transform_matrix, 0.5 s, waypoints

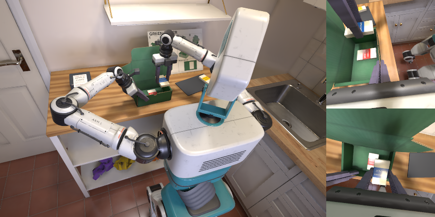R 533 10 127, 1 0 -100, 9 -100 0, 54. L 470 124 58, 4 -62 -79, -100 -7 0, 3. Base. Camera -276 339 767, 65 -29 -71, -32 -94 9
right matrix: 0.996 0.094 0.007 0.533 0.094 -0.996 0.004 0.010 0.007 -0.004 -1.000 0.127; gripper: 0.054
left matrix: 0.050 -0.998 0.042 0.470 -0.784 -0.065 -0.617 0.124 0.618 -0.003 -0.786 0.058; gripper: 0.003
base: 0.000 0.000 0.000

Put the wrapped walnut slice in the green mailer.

right matrix: 0.998 0.069 -0.002 0.540 0.069 -0.998 -0.002 0.056 -0.002 0.002 -1.000 0.057; gripper: 0.052
left matrix: 0.049 -0.998 0.043 0.470 -0.784 -0.066 -0.617 0.124 0.619 -0.003 -0.785 0.058; gripper: 0.000
